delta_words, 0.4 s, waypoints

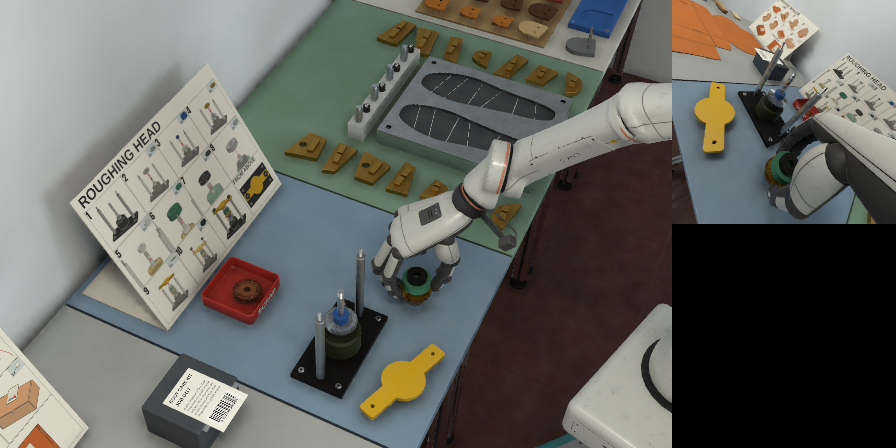R 146 1297 1050, 0 100 0, -100 0 -9, 48, tips 22 33 176, 34 103 178, 9 101 177, -14 58 83, -31 58 76. Base. Camera 1350, 0 73 68, 100 0 0

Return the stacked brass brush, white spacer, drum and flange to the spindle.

R left 7 up 91 near 5 tipaway 0 close 15t502527493i498484497m500487496r499503496l500502496 B500500500
